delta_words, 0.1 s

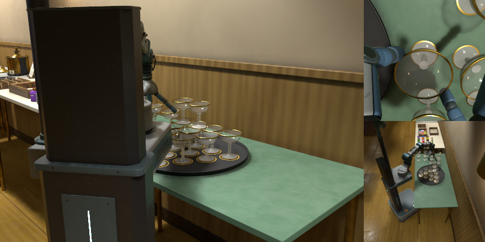R -165 418 1703, 0 100 0, 12 0 99, 82, tips 0 -52 158, 126 0 136, 0 49 158, -126 0 136. Base. Camera 1227, 0 26 97, 100 2 0

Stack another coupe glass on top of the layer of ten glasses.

R right 3 up 35 near 4 ccw 1 close 15t500504499i500500500m500492499r500500500 B500500500
